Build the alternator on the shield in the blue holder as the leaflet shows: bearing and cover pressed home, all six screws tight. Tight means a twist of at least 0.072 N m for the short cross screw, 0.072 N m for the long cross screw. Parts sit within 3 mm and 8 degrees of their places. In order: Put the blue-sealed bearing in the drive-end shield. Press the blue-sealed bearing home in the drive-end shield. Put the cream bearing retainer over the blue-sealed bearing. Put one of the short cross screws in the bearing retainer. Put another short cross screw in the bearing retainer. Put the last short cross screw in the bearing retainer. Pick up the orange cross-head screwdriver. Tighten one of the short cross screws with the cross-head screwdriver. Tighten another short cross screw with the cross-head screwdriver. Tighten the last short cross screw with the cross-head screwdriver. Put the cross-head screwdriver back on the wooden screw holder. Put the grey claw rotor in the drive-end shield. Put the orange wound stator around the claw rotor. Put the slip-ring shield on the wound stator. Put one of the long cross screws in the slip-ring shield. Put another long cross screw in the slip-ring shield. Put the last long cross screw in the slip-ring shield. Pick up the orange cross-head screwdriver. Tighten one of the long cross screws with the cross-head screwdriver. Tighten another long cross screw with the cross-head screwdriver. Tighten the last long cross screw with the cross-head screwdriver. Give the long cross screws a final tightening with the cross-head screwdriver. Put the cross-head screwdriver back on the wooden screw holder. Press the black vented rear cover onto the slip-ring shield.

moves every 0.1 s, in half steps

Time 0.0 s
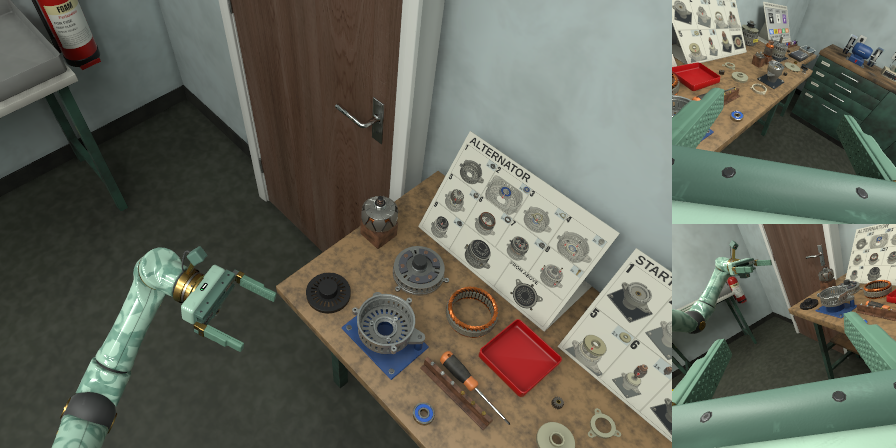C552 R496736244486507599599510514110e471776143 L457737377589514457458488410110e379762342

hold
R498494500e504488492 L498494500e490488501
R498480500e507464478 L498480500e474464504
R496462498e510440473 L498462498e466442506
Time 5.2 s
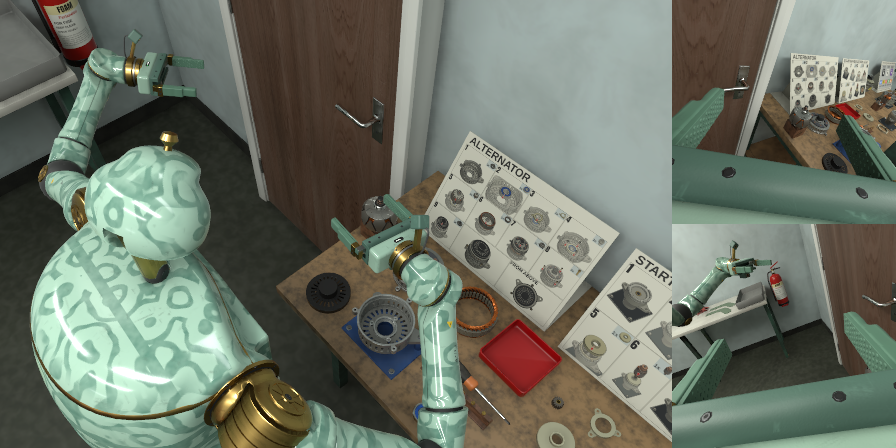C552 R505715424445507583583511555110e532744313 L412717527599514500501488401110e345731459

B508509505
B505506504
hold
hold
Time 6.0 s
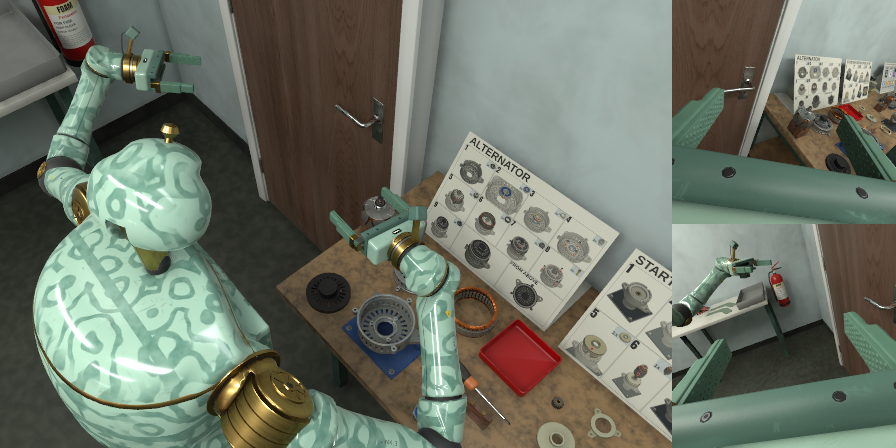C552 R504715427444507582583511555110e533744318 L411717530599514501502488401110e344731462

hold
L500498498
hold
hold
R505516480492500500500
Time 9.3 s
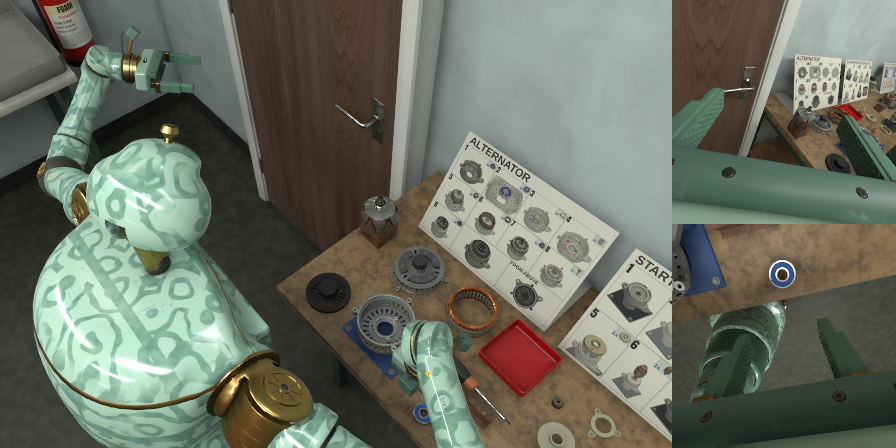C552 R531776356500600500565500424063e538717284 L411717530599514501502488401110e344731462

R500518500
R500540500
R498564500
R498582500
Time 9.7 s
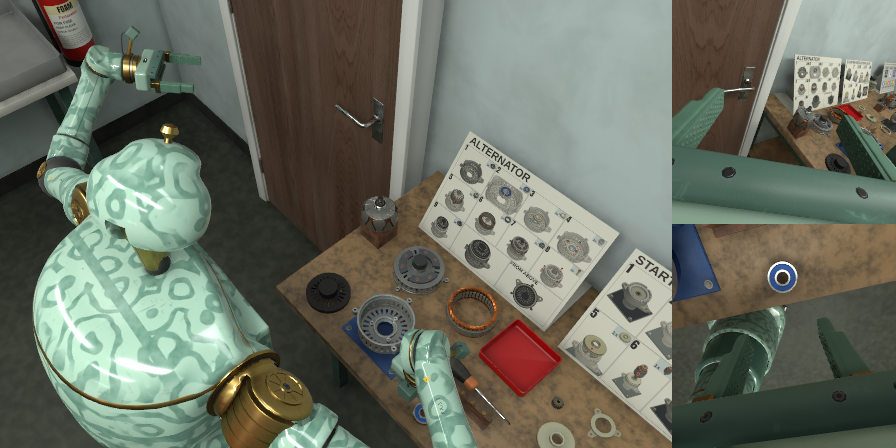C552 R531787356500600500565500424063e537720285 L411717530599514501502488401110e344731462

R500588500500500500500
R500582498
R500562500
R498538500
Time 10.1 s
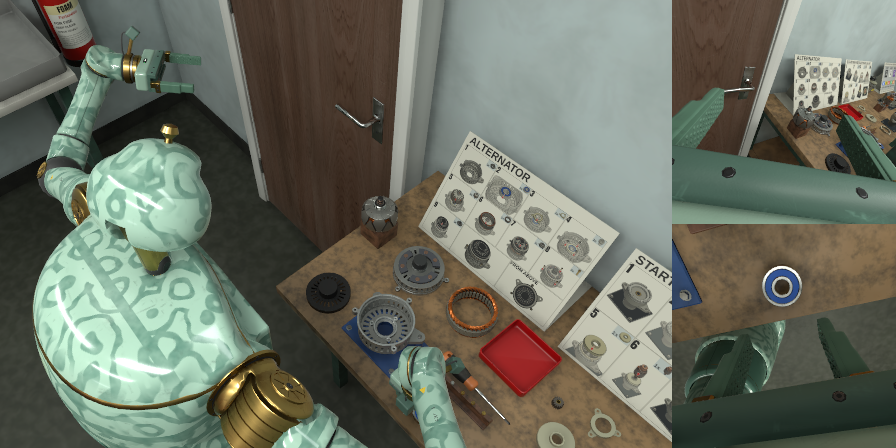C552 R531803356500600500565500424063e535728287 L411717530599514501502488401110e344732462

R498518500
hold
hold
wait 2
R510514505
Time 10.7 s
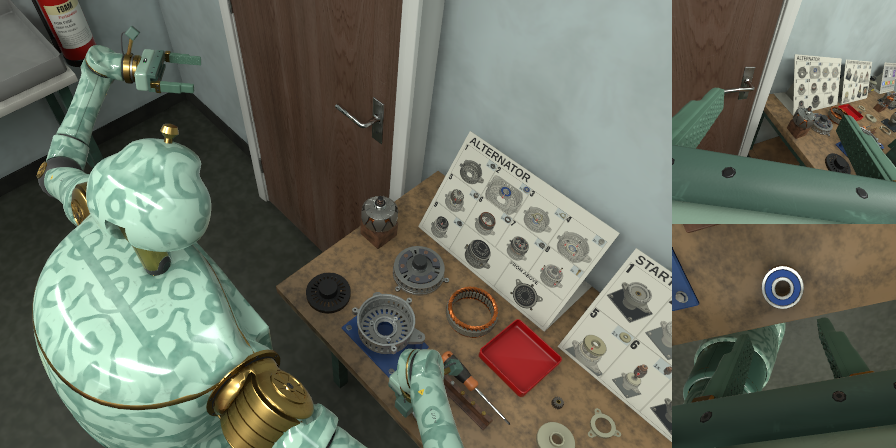C552 R531804356500600500565500424063e535729287 L411717530599514501502488401110e344731462

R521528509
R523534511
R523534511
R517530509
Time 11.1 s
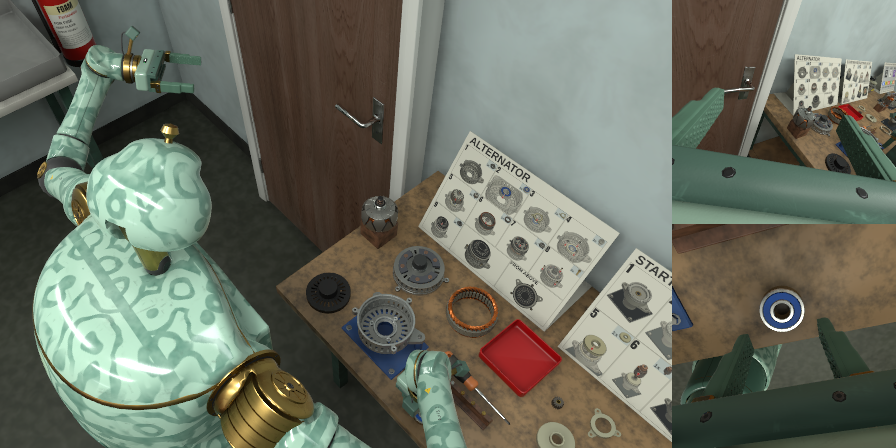C552 R535810358500600500565500424063e534732291 L411717530599514501502488401110e344732462

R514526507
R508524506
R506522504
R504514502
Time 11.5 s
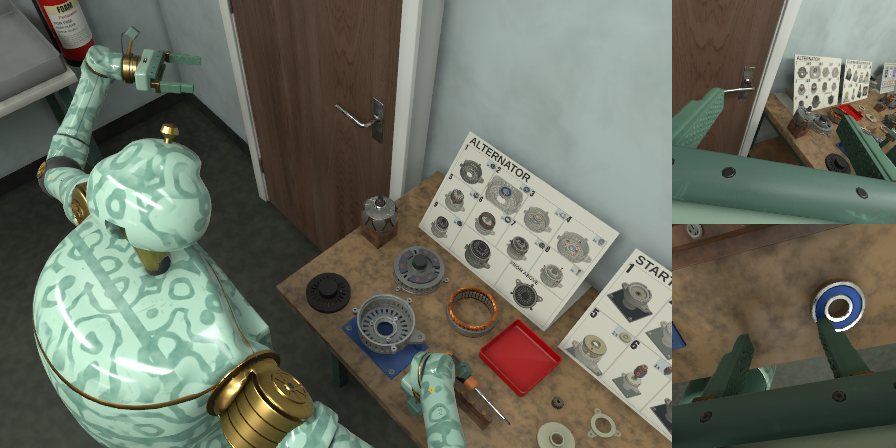C552 R538816360500600500565500424063e534734293 L411717530599514501502488401110e344732462

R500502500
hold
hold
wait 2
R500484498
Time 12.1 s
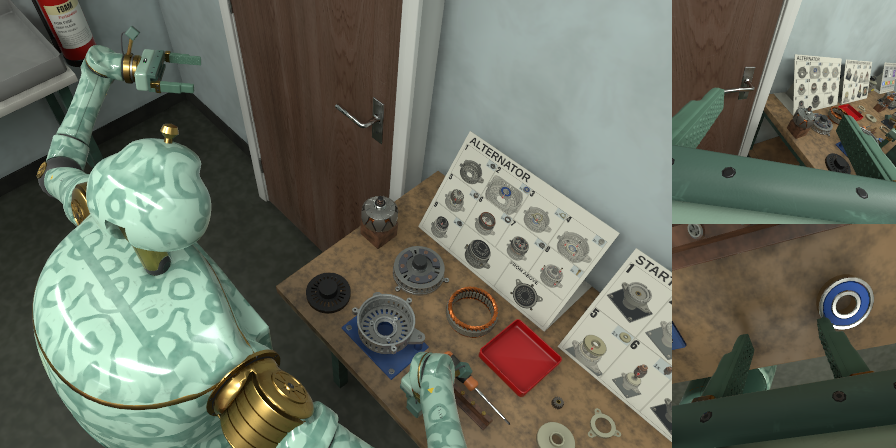C552 R538816360500600500565500424063e534735293 L411717530599514501502488401110e344732462

R502468496
R511462487
R518464475
R528468462
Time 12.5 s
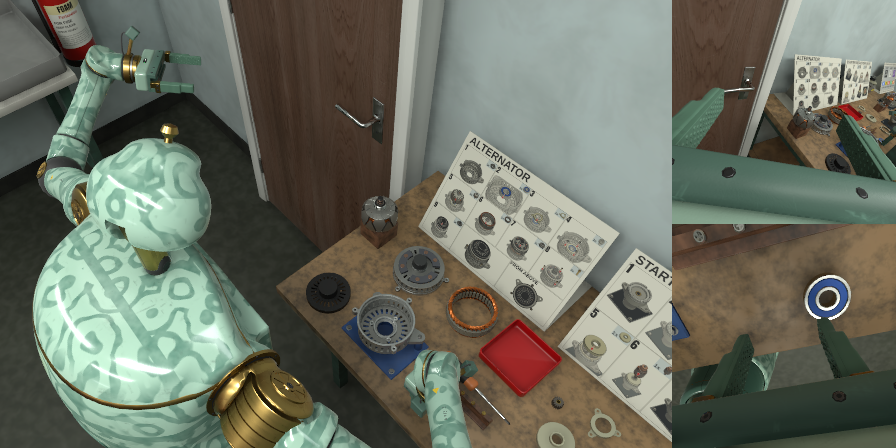C552 R540808357500600500565500424063e535730289 L411717530599514501502488401110e344732462

R535472452498500502500
R533478456
R522486469
R511494485
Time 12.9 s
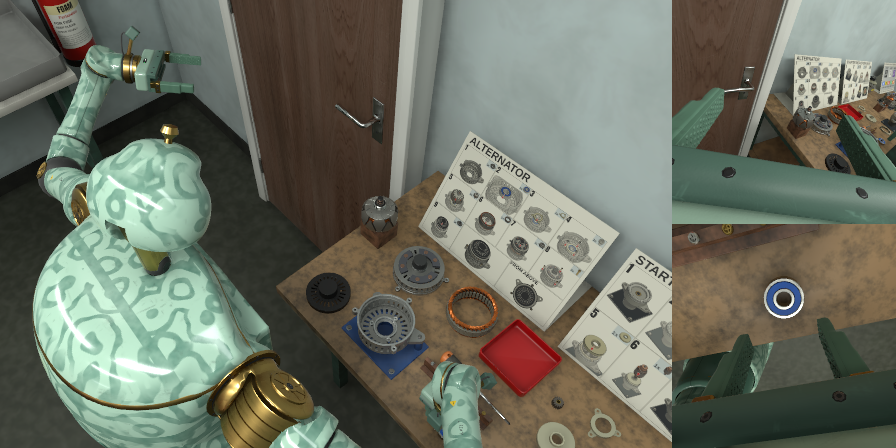C552 R546804349500600500565500424063e534724283 L411717530599514501502488401110e344732462

hold
hold
hold
R504516502
R508532506
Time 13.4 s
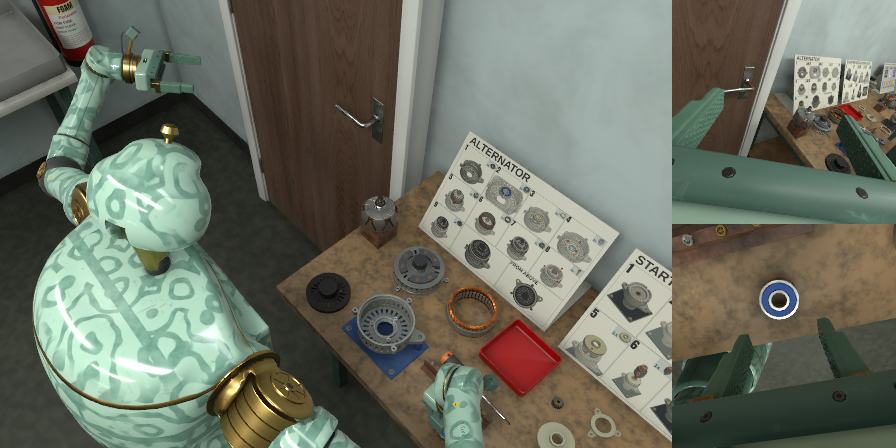C552 R547805348500600500565500424063e534724283 L411717530599514501502488401110e344731462

R509538509
R509534509
R507530508
R508528506
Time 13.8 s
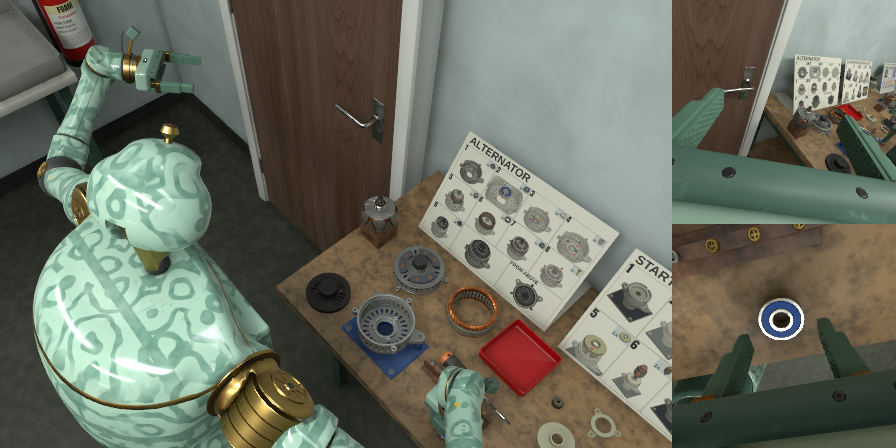C552 R549812350499600500565500424063e534729287 L411717530599514501502488401110e344732462

R508526504
R506522504
R502512502
hold
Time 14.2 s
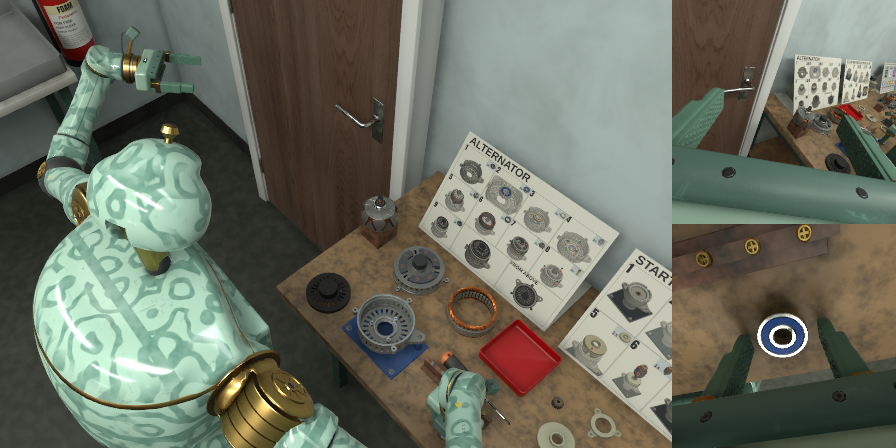C552 R551817351499600499565500424063e534731289 L411717530599514501502488401110e344732462

hold
R500498500500500500460
R500500500500500500460
R500500500500500500460
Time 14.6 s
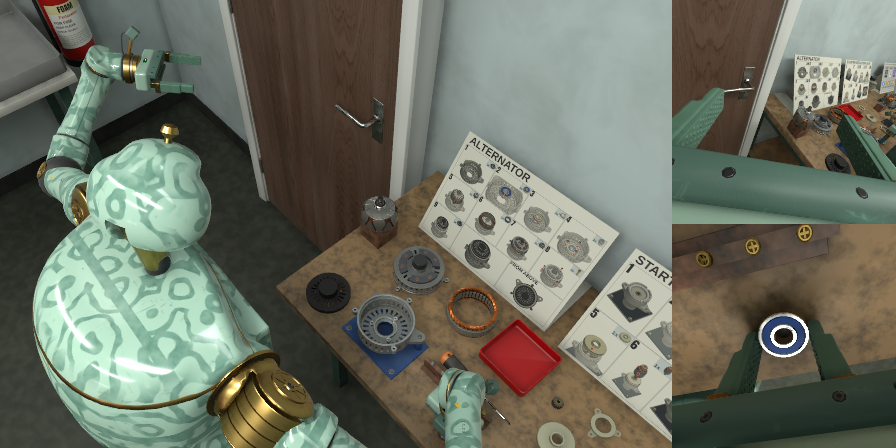C552 R551817351500600500565500424046e534731289 L411717530599514501502488401110e344731462

R500500500500500500490
R500500500500500500490
R500500500500500500490
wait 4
R498478504
R495456510
R484438527
R473428546500500500500
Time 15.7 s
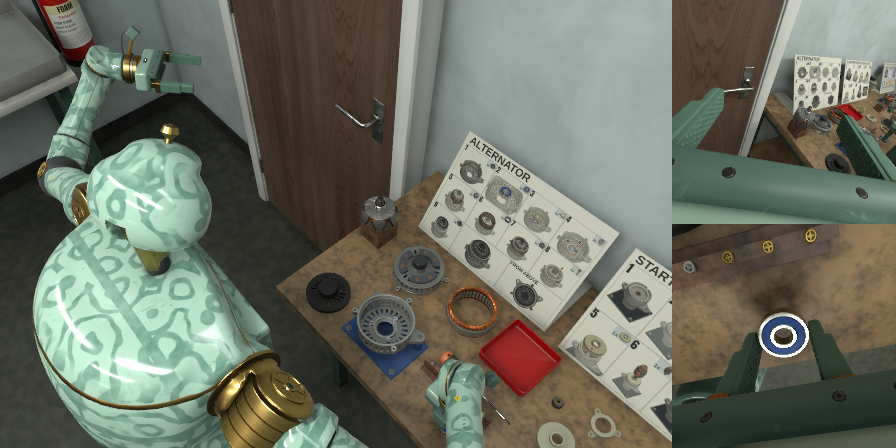C552 R550811353500600499565500424046e535728289 L411717530599514501502488401110e344732462

R462428564
R455436575500500500500
R453444583
R453448585
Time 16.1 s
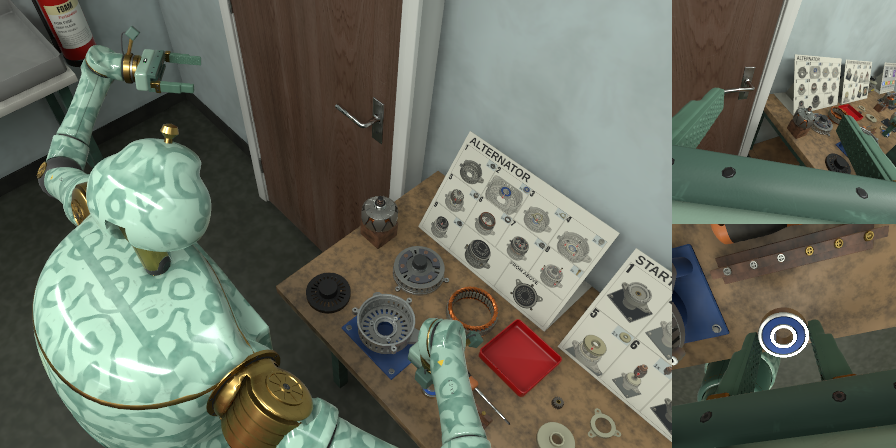C552 R540795370500600499565500424046e539728299 L411717530599514501502488401110e344732462

R449454587
R446462589e514498591
R446470591e512490599
R446480593502500500500e508484601
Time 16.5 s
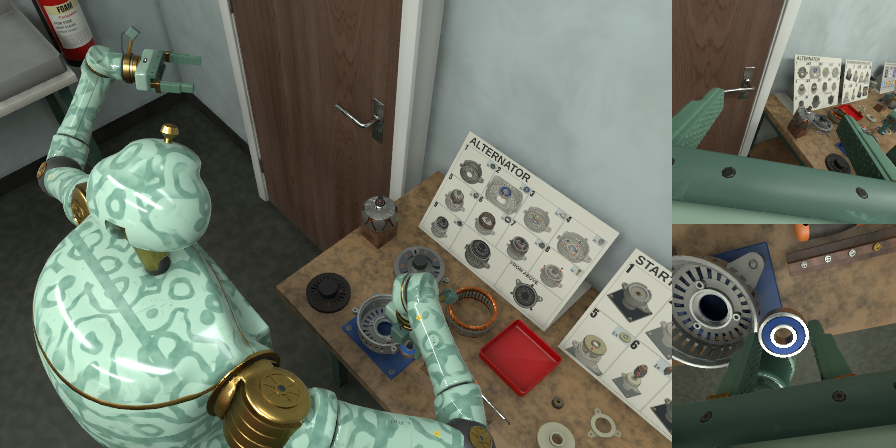C552 R529787389500600499565499424046e542728319 L411717530599514501502488401110e344731462

R449498587e498486598
R455516577e489496585
R467536554e482514559
R480550531e484520533
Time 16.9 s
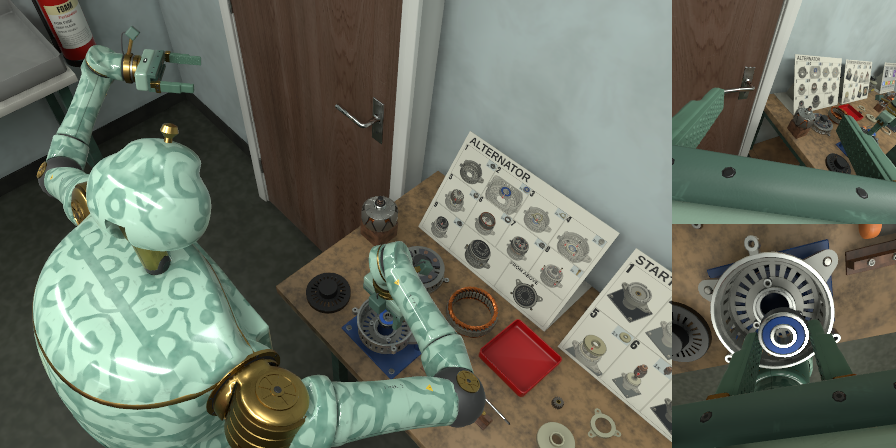C552 R519790405500600499565499424046e540727337 L411717530599514501502488401110e344732462

R491548511e489514515
R498536500e494510504
R500520498
hold
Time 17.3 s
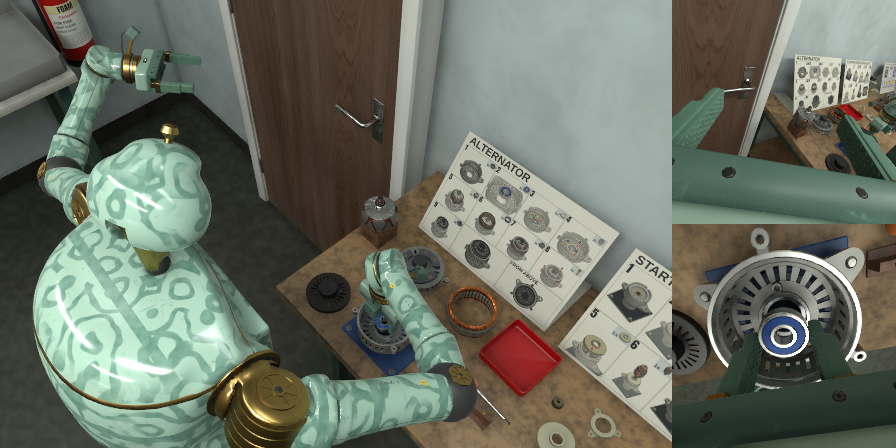C552 R518798407500600500565500424046e539730339 L411717530599514501502488401110e344732462

R500500498
hold
hold
hold
R504510500
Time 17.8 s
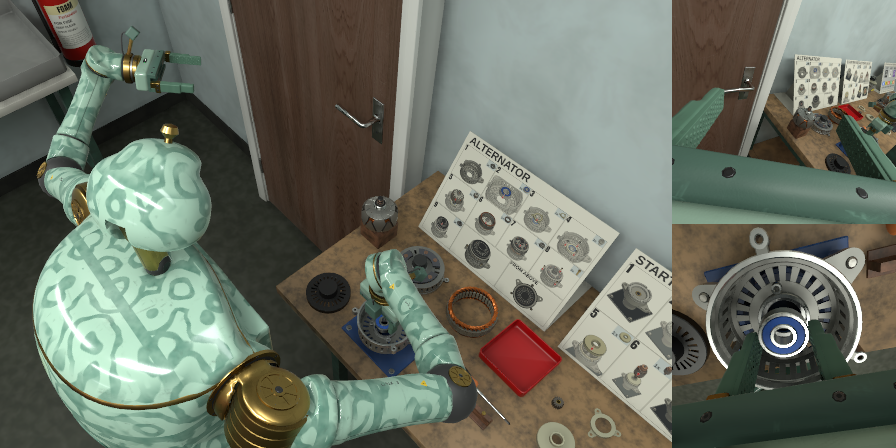C552 R518799407500600500565500424046e539730339 L411717530599514501502488401110e344732462

R506520500
R504520500
R502514500
R500512500
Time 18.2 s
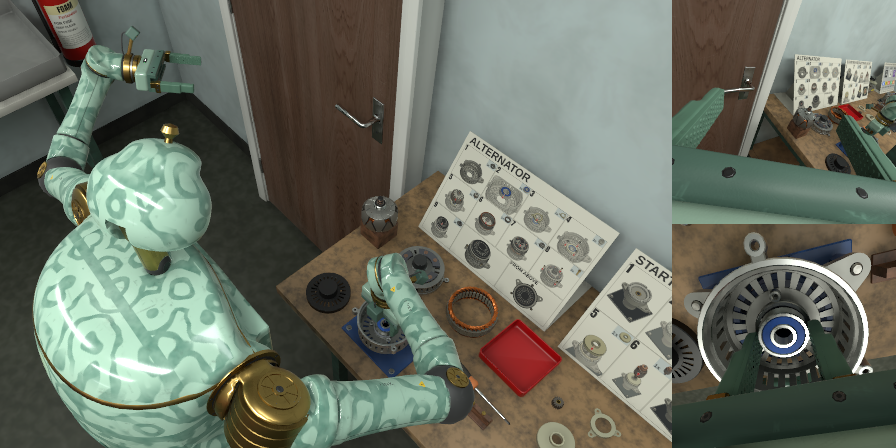C552 R519803407500600500565500424046e538732339 L411717530599514501502488401110e344732462

R500512500
R500508498
hold
hold
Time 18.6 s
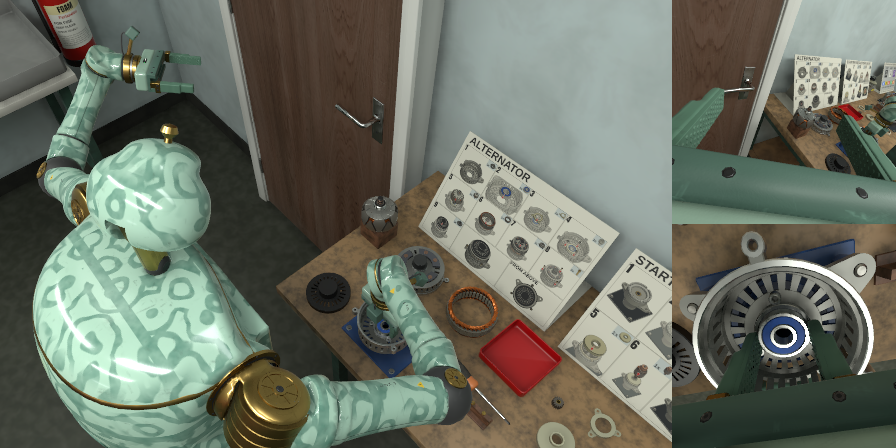C552 R519804407500600500565500424046e537733339 L411717530599514501502488401110e344731462

R500500500500500500514
R500500500500500500507
hold
R500496498
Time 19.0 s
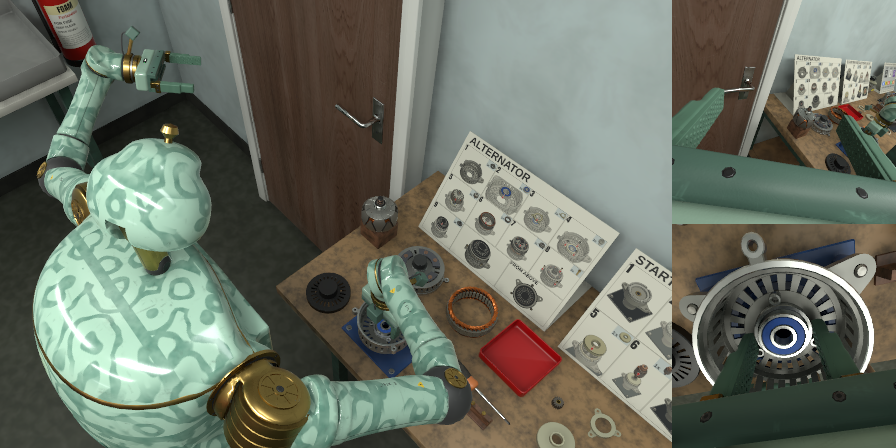C552 R519804407500600500565500424053e537733339 L411717530599514501502488401110e344732462

R500490498
R500484500
R500486500
hold
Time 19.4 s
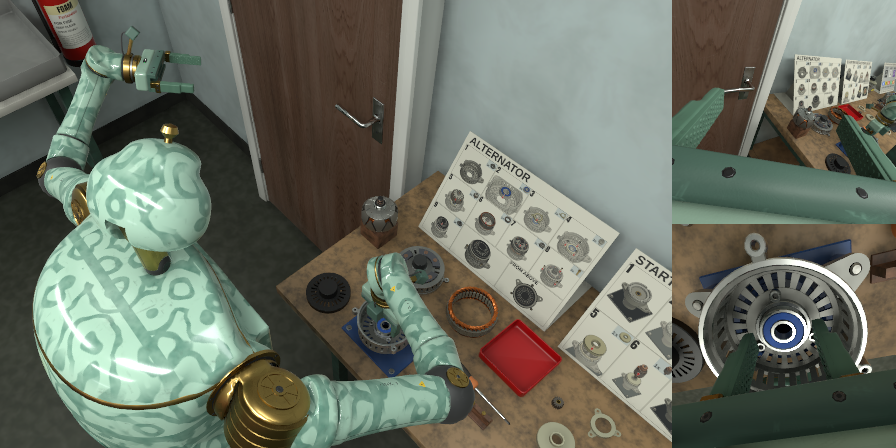C552 R519802407500600500565500424053e538732339 L411717530599514501502488401110e344732462

hold
R500500500500500500482
hold
hold
hold
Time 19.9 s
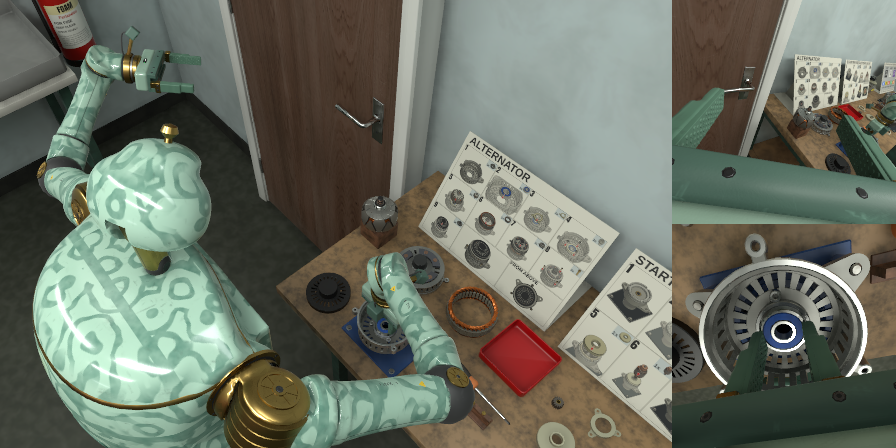C552 R519802407500600500565500424035e538732339 L411717530599514501502488401110e344732462

hold
R500504498
R500510498
R500514500
R498514500
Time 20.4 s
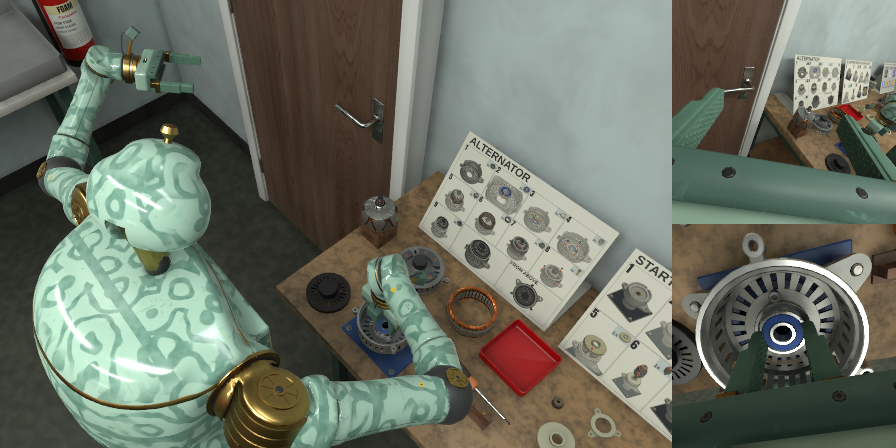C552 R519803407500600500565500424035e537732339 L411717530599514501502488401110e344731462

R498520500
R500522498
R500524498
R500522498
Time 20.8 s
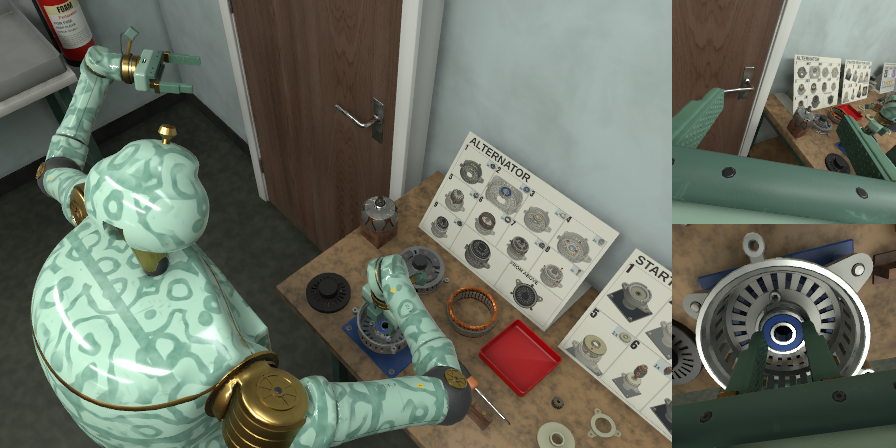C552 R519803407499600500565501424035e537732339 L411717529599514501502488401110e344731461

R500516498
R500508498
R500500498
R500494500
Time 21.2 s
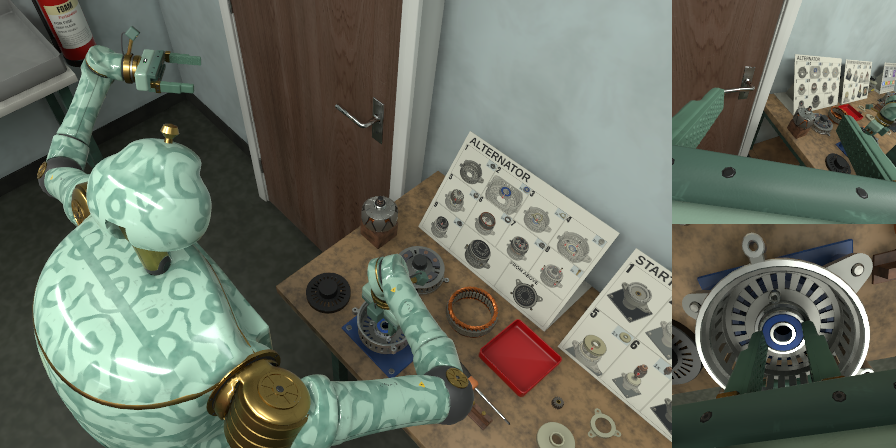C552 R519803407499600500565500424035e538732339 L411717530599514501502488401110e344732462

hold
R498496500500500500518
hold
hold
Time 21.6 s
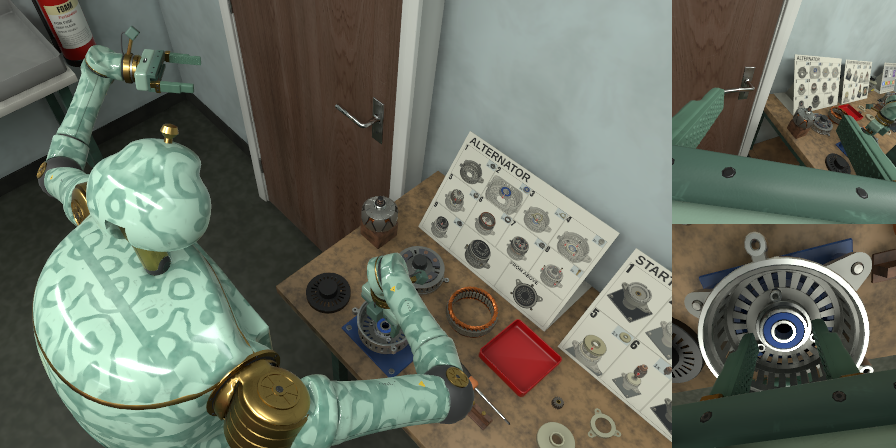C552 R519802407499600500565500424053e538732339 L411717530599514501502488401110e344732462

hold
R500500498
R500508498
R500514500
R500510500
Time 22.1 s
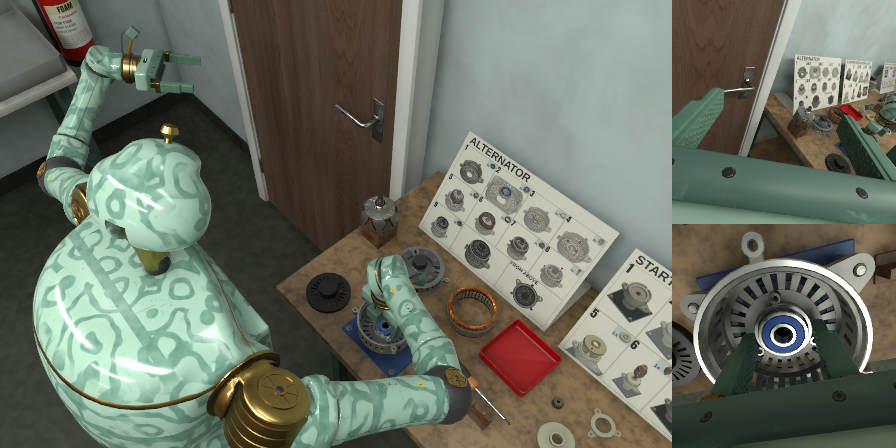C552 R519804407499600500565500424053e537733339 L411717530599514501502488401110e344731462

hold
hold
R500500498500500498460
R500500500500500498460
R500500500500500500460
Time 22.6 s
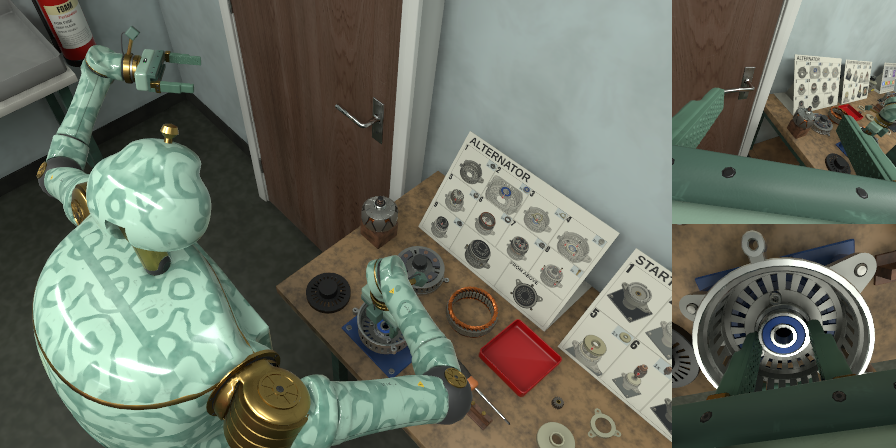C552 R519804407500600500565500424046e537733339 L411717530599514501502488401110e344732462

R500498500500500500490
R500498500500500500490
R500500500500500500490
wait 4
R500496500
R500494500
hold
